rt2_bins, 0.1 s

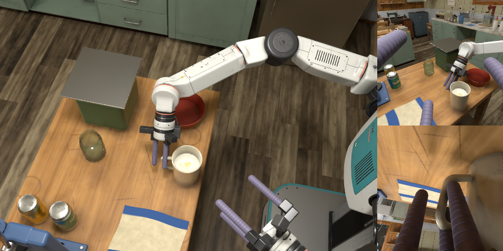R 745 90 72, -7 64 -76, -41 -71 -57, 32. L 518 295 417, 82 -57 -7, -55 -81 20, 116. Camera 586 601 1241, 7 -50 -86, -98 -21 4

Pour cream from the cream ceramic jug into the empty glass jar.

0 128 128 128 128 128 128 183 128 128 128 128 128 128 0
